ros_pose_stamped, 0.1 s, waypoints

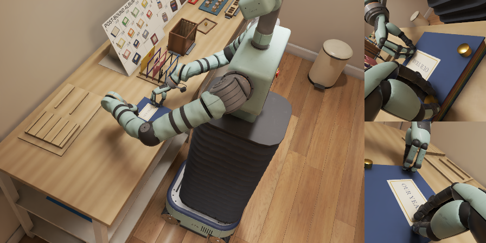R 370 34 38, -8 33 -94, 88 47 9, 2, tips 13 32 105, 20 47 106, 5 47 105. L 436 174 37, 1 0 -100, 33 94 0, 10, tips 13 -28 104, 20 -49 105, 5 -50 105. Base. Camera -69 1115 1322, 17 -62 -76, -91 -40 11
right_pose: {position: {x: 0.3699, y: 0.0340, z: 0.0378}, orientation: {x: -0.501, y: -0.848, z: -0.125, w: 0.118}}
right_gripper: {position: 0.0024}
right_thumb: {thumb_x: 0.0129, thumb_y: 0.0316, thumb_z: 0.1046}
right_index: {index_x: 0.0196, index_y: 0.0466, index_z: 0.1058}
right_middle: {middle_x: 0.0053, middle_y: 0.0466, middle_z: 0.1051}
left_pose: {position: {x: 0.4357, y: 0.1739, z: 0.0374}, orientation: {x: 0.169, y: 0.986, z: 0.000, w: 0.003}}
left_gripper: {position: 0.0096}
left_thumb: {thumb_x: 0.0132, thumb_y: -0.0276, thumb_z: 0.1042}
left_index: {index_x: 0.0201, index_y: -0.0491, index_z: 0.1047}
left_middle: {middle_x: 0.0047, middle_y: -0.0505, middle_z: 0.1047}
base: {forward: 0.0000, left: 0.0000, turn_left: 0.000}

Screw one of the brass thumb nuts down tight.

right_pose: {position: {x: 0.3696, y: 0.0333, z: 0.0273}, orientation: {x: -0.501, y: -0.848, z: -0.123, w: 0.122}}
right_gripper: {position: 0.0094}
right_thumb: {thumb_x: 0.0131, thumb_y: 0.0320, thumb_z: 0.1046}
right_index: {index_x: 0.0195, index_y: 0.0468, index_z: 0.1044}
right_middle: {middle_x: 0.0053, middle_y: 0.0593, middle_z: 0.1110}
left_pose: {position: {x: 0.4369, y: 0.1728, z: 0.0367}, orientation: {x: 0.553, y: 0.833, z: 0.002, w: 0.001}}
left_gripper: {position: 0.0000}
left_thumb: {thumb_x: 0.0140, thumb_y: -0.0426, thumb_z: 0.0992}
left_index: {index_x: 0.0183, index_y: -0.0430, index_z: 0.1029}
left_middle: {middle_x: 0.0045, middle_y: -0.0446, middle_z: 0.1019}
base: {forward: -0.0001, left: 0.0000, turn_left: 0.000}
